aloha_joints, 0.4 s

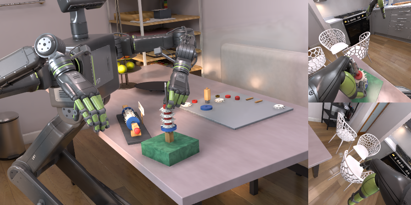R joints 93 112 -64 130 -95 84 -141, 299 -462 267, 0 0 -100, 94 -35 -1, 96, tips 15 -12 123, 21 106 124, 4 106 125, -13 107 122, -28 104 102. L joints 93 25 -93 102 109 -47 14, 377 -83 176, -39 -18 -90, -43 91 1, 22, tips 17 -21 106, 17 -73 107, 6 -44 74, -10 -40 66, -21 -39 59. Torso joints 335. Base. Camera 816 -1284 604, -35 89 -30, 93 35 -8
[1.619, 0.436, -1.618, 1.782, 1.901, -0.818, 0.244, 0.23, 0.017, -0.021, 0.106, 0.017, -0.073, 0.107, 0.006, -0.044, 0.074, -0.010, -0.040, 0.066, -0.021, -0.039, 0.059, 1.625, 1.947, -1.120, 2.267, -1.664, 1.465, -2.469, 1.00, 0.015, -0.012, 0.123, 0.021, 0.106, 0.124, 0.004, 0.106, 0.125, -0.013, 0.107, 0.122, -0.028, 0.104, 0.102, 0.335, 0.000, 0.000, 0.000]

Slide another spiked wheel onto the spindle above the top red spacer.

[1.627, 0.443, -1.584, 1.744, 1.944, -0.867, 0.202, 0.23, 0.017, -0.021, 0.106, 0.016, -0.073, 0.107, 0.006, -0.044, 0.074, -0.010, -0.040, 0.066, -0.021, -0.039, 0.059, 1.624, 1.946, -1.120, 2.267, -1.664, 1.466, -2.468, 1.00, 0.015, -0.012, 0.123, 0.021, 0.106, 0.124, 0.004, 0.106, 0.125, -0.013, 0.107, 0.122, -0.028, 0.104, 0.102, 0.335, 0.000, 0.000, 0.000]
